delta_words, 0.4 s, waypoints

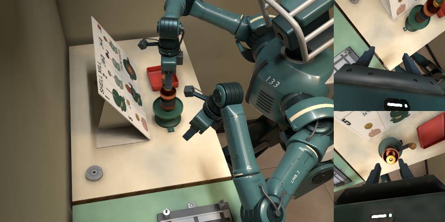R 9 873 950, 0 100 0, 1 0 100, 49. L 89 867 734, -33 91 25, 61 0 79, 78. Base. Camera 1894, 0 73 68, 100 0 0

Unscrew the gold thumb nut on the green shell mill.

R left 1 down 34 away 5 tipaway 0 L right 0 tipaway 0 B500500500
